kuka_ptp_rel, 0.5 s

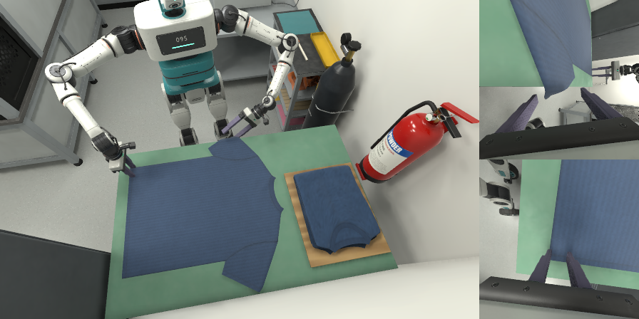R joints 100 56 -124 82 -80 65 -59, 496 -400 820, 0 0 -100, 99 -14 0, 38. L joints 55 60 -90 97 -37 33 -5, 433 116 809, 14 -85 -50, 8 -49 87, 110. Torso joints 357. Base. Camera 1113 -24 1823, -45 12 -88, 30 95 -2

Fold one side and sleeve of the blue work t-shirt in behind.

R: PTP_REL {A1 -3.14, A2 0.22, A3 3.22, A4 -0.89, A5 -1.63, A6 0.36, A7 -0.08}
L: PTP_REL {A1 -0.24, A2 -1.07, A3 -0.22, A4 -0.41, A5 -0.27, A6 -0.98, A7 0.26}
